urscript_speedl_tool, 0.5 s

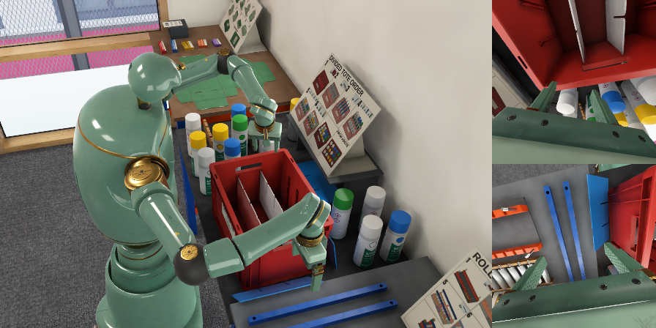R 161 964 732, 2 100 0, -31 1 95, 110. L 79 1002 1293, 8 96 25, -98 3 18, 64. Base. Camera 1264, 0 64 77, 100 -1 0

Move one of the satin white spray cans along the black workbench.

speedl(in_tool([0.000, 0.001, -0.001, 0.00, 0.00, 0.00]), a=5) # right
rq_move(0) # right
speedl(in_tool([-0.219, 0.004, 0.061, 0.09, -0.22, 0.38]), a=5) # left
rq_move(56) # left
set_base([0.000, 0.000, 0.000])
